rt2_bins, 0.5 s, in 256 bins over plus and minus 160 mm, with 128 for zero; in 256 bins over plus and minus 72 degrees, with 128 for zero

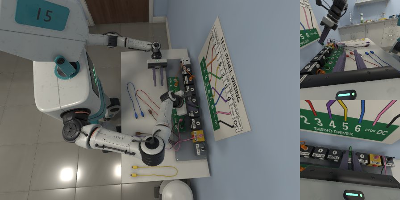R 637 -217 146, 68 -15 -71, -21 -98 0, 11. L 481 5 124, -21 -96 -17, -98 21 0, 33. Base. Camera 290 -431 1069, 10 34 -93, 96 -28 1

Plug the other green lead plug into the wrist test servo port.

0 164 155 114 128 128 128 255 128 128 128 128 128 128 189 128 128 128
